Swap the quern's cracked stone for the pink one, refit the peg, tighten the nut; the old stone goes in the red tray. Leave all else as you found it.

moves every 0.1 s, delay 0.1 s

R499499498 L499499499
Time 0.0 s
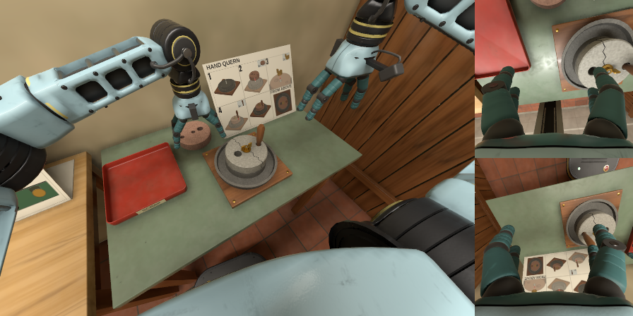C554 R558560333500600500405500467111t519434631i519566631m481566631r481434631e612531285 L474583331500600500595500533112t519566631i519434631m481434631r481566631e420539278 E481553

R499497498 L499497499
R499492498e499492501 L500492498e501493500
R500484499e500484501 L500484498e501485500
R500475499e500475501 L500476498e501476500
R500469498e499470501 L499469498e501471500
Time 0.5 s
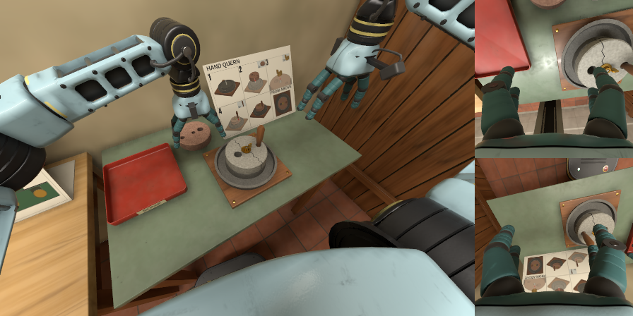C554 R558560333500600500405500467111t519434631i519566631m481566631r481434631e612530285 L474582331500600500595500533112t519566631i519434631m481434631r481566631e420539277 E481553

R499465498e498468501 L499465499e502469500
R499467498e498469501 L499467499e502471500
R499470499e499471501 L499471499e502473501
R499472499e499472500 L499472498e501473500
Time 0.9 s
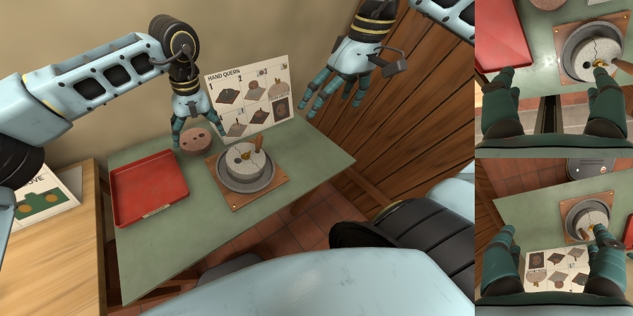C554 R558558333500600500405500467111t519434631i519566631m481566631r481434631e611530285 L474581331500600500595500533112t519566631i519434631m481434631r481566631e420538278 E481553

R499474499e499474500 L499475498e501475500
R499477499e500477500 L500477498e501478500
R500477498e500477501 L500477498e501479501
R500475498e500475501 L500475499e501476501
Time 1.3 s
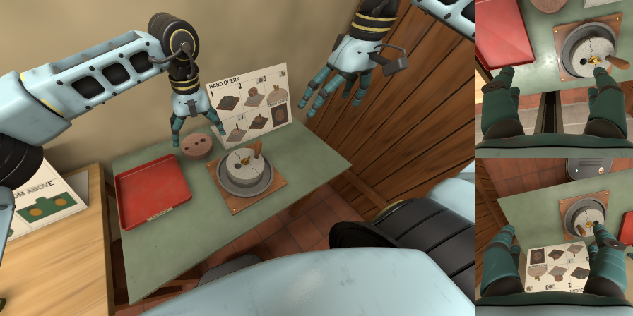C554 R558558333500600500405500467111t519434631i519566631m481566631r481434631e611529285 L474581331500600500595500533112t519566631i519434631m481434631r481566631e420538277 E481553

R500475498e500473500 L499475499e500474501
R499478499e501475500 L499479499e500476500
R499486499e500483501 L499486498e500484500
hold
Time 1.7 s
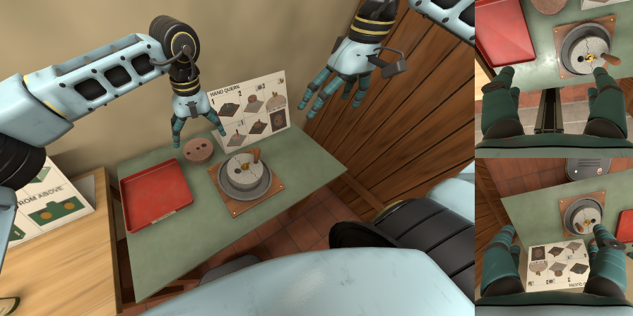C554 R558559333500600500405500467111t519434631i519566631m481566631r481434631e612530285 L474582331500600500595500533112t519566631i519434631m481434631r481566631e420539278 E481553

hold
hold
B501499500
B504493498
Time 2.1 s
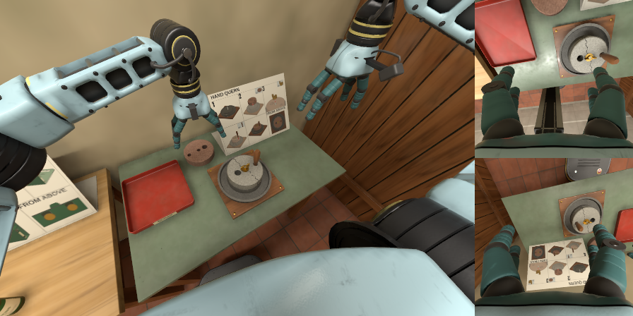C554 R558560333500600500405500467111t519434631i519566631m481566631r481434631e612531285 L474583331500600500595500533112t519566631i519434631m481434631r481566631e420539277 E481553

B511482495
B518470492
B524460489
B529453487
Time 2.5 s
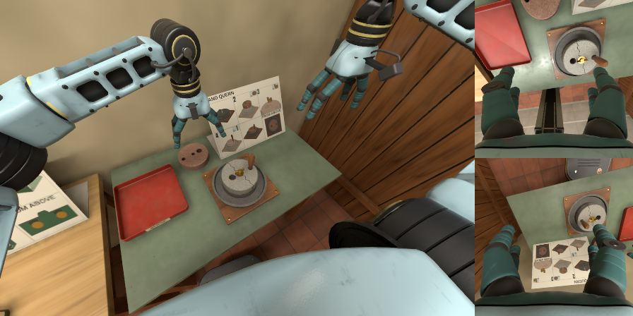C553 R558559334500600500405501467111t519434631i519566631m481566631r481434631e611531286 L475582332500600500595500533112t519566631i519434631m481434631r481566631e420539277 E481553

B532448486
B532447486
R499498496 B531449486
B528453488
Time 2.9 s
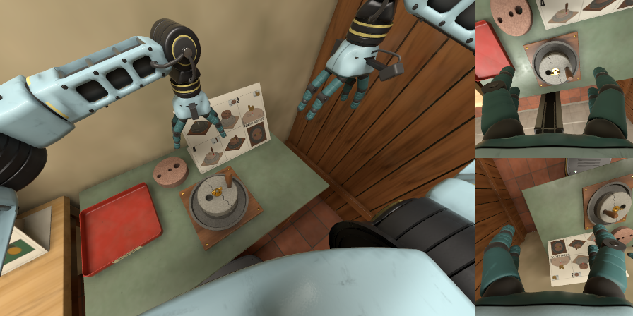C554 R558560333500600499405500467111t519434631i519566631m481566631r481434631e609530283 L474583331500600500595500533112t519566631i519434631m481434631r481566631e418539274 E481553

B524460490
B518470492
B511482494
hold
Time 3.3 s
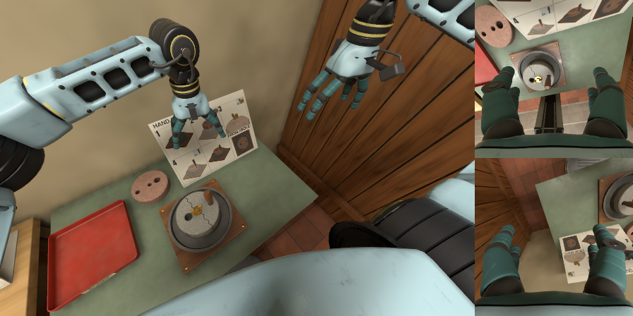C554 R558560333500600499405499467111t519434631i519566631m481566631r481434631e611530284 L474583330500600499595501533112t519566631i519434631m481434631r481566631e418539276 E481553

hold
hold
hold
hold
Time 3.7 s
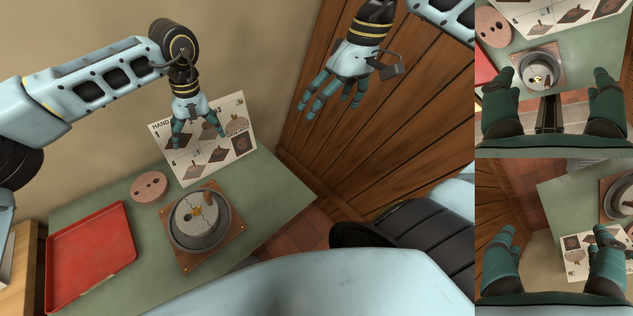C554 R558559333500600500405500467111t519434631i519566631m481566631r481434631e613530286 L474582331500600500595500533112t519566631i519434631m481434631r481566631e420539278 E481553

hold
hold
hold
L498499497
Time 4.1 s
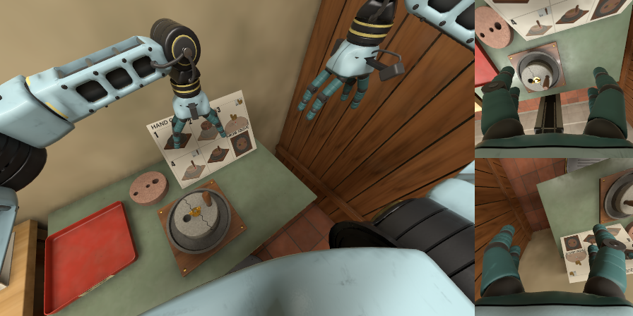C554 R558560333500600500405500467111t519434631i519566631m481566631r481434631e611531285 L474583331500600500595500533112t519566631i519434631m481434631r481566631e420539277 E481553

R499499498 E511501
E535504
E568508
E601512
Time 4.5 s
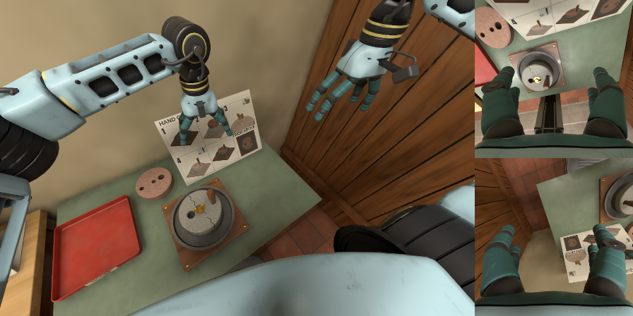C554 R566560329500600500403500475111t519434631i519566631m481566631r481434631e616530277 L482582333500600500597500525112t519566631i519434631m481434631r481566631e424539284 E485553

E626515
E638517
E636517
E619515
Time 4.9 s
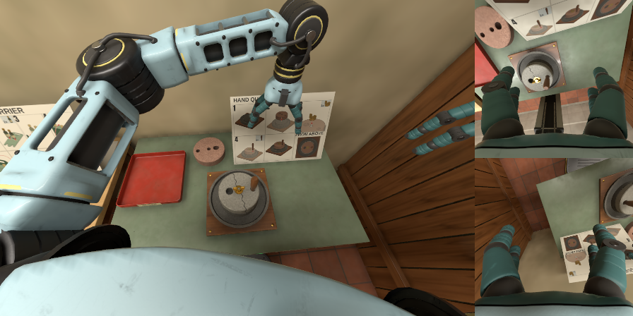C558 R607558284500600500403500526111t519434631i519566631m481566631r481434631e624529215 L536581330500600500597500474112t519566631i519434631m481434631r481566631e461537316 E515557

E589511
E553506
hold
hold
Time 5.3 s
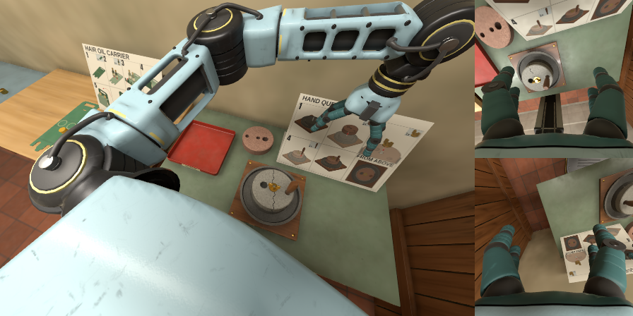C560 R619558243500600500419500559111t519434631i519566631m481566631r481434631e610528172 L569580311500600500581500441112t519566631i519434631m481434631r481566631e495537325 E536560

hold
hold
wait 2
R494502503500498500500t500503500i500497500m500497500r500503500 L494502504500496500500t500495500i500505500m500505500r500495500
R488505508500497500500t500507502i500489503m500489503r500511503e503501506 L488505509500492500500t500489500i500511500m500511500r500489500
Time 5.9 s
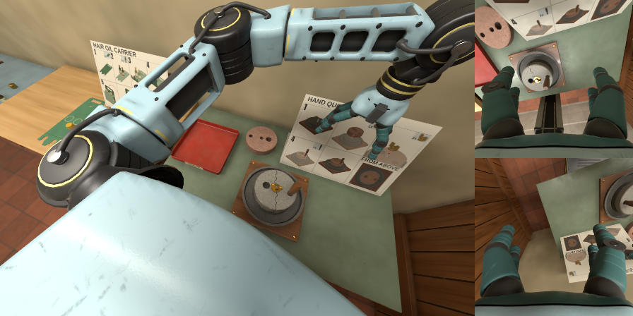C560 R619558241500600500421500561111t519434631i519566631m481566631r481434631e609528170 L571580310500600500580500439112t519566631i519434631m481434631r481566631e496537325 E537560

R477511516500493500500t500504500i500496500m500496500r500504500e505500511 L476511518500485500500t500488500i500512500m500512500r500488500
R466516524500491500500t500509499i500491499m500491499r500509499e507498517 L466516528500479500500t500494501i500511502m500511502r500489502
R455522533500489500500t500505501i500492502m500492502r500508502 L455522538500475500500t500497500i500503500m500503500r500497500
R447527539501488500500t500515503i500476503m500476503r500524503 L447527544500473500500t500490500i500509500m500509500r500491500
